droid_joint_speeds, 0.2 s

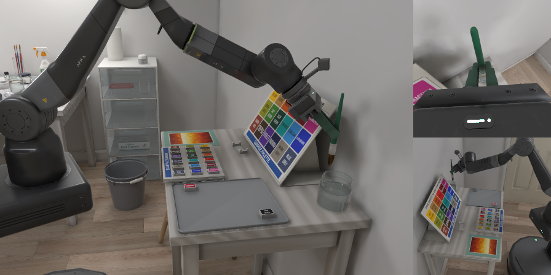R joints 31 50 65 -36 24 47, 667 -495 1005, 46 -56 -69, -77 -63 0, 13. Torso joints 431. Base. Camera 2 -936 1292, 51 77 -39, 83 -55 2

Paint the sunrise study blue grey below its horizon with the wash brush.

[0.03, 0.16, -0.27, 0.18, 0.07, -0.21, 0.93, 0.000, 0.000, 0.000, 0.00]
